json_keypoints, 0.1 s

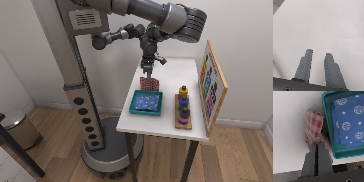R 320 -116 891, 2 6 -100, -38 -92 -7, 3. L 439 147 895, 51 -30 -80, -86 -20 -47, 23. Base. Camera 122 -893 1451, 11 77 -63, 98 -19 -6
{"right": {"points": [316.9, -123.9, 1010.5, 324.0, -105.8, 891.6, 315.4, -126.6, 890.0]}, "left": {"points": [377.3, 183.5, 991.1, 420.5, 142.9, 884.6, 457.2, 151.4, 904.8]}, "base": [0.0, 0.0, 0.000]}

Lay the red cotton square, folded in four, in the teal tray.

{"right": {"points": [315.9, -126.9, 1010.3, 322.5, -109.0, 891.4, 314.8, -127.5, 889.9]}, "left": {"points": [377.3, 183.5, 991.2, 420.5, 142.9, 884.7, 457.2, 151.4, 904.9]}}
